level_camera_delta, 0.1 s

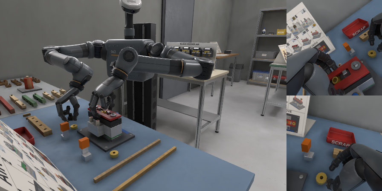R -315 334 721, 23 93 -29, -84 4 -54, 8, tips 17 29 123, 25 63 125, 6 44 75, -13 40 67. L -153 269 652, -6 100 6, 69 0 72, 44, tips 17 -16 123, 26 -77 124, 6 -77 124, -14 -43 56. Base. Camera 375, 0 30 95, 100 0 0

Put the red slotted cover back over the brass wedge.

R500500500t500500500i500500500m500500499r500500500 L500502501500500500485t503476495i499513498m500512497r500500500 B500500500
